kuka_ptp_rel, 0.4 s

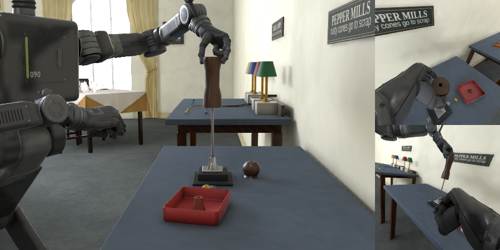R joints 44 50 -75 133 -141 21 -139, 279 36 165, -9 65 -75, 57 65 50, 0, tips 21 44 80, 17 48 124, 6 43 75, -10 41 66, -22 39 60. L joints 115 80 -95 113 96 -56 55, 464 290 369, 8 -56 -82, -99 -14 0, 32, tips 16 -14 125, 15 -77 125, 6 -45 63, -10 -43 56, -22 -42 51. Torso joints 296. Base. Camera 975 -861 355, -46 88 -14, 89 46 -1

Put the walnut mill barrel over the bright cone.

R: PTP_REL {A1 -0.23, A2 -0.04, A3 -0.26, A4 -0.40, A5 -0.10, A6 -0.42, A7 -0.23}
L: PTP_REL {A1 -9.00, A2 1.99, A3 -5.15, A4 2.56, A5 -7.73, A6 12.01, A7 0.61}
L: GRIP(16.5)
SET_torso({t1 2.6})
